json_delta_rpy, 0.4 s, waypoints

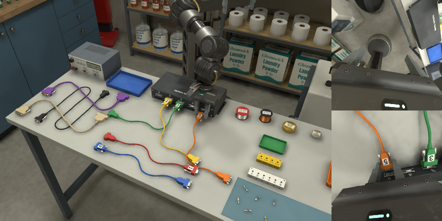R 706 -313 35, 7 -9 -99, -72 -70 1, 31. L 452 -69 336, 0 0 -100, 0 -100 0, 110. Camera 1543 -669 861, -72 18 -67, 27 96 -3

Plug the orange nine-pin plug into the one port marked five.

{"right": {"position": {"x": -9.6, "y": 10.0, "z": 0.5}, "rotation": {"roll": 0.0, "pitch": 0.0, "yaw": -0.1}, "grip": 0.20}, "left": {"position": {"x": -0.2, "y": -0.4, "z": 0.0}}}
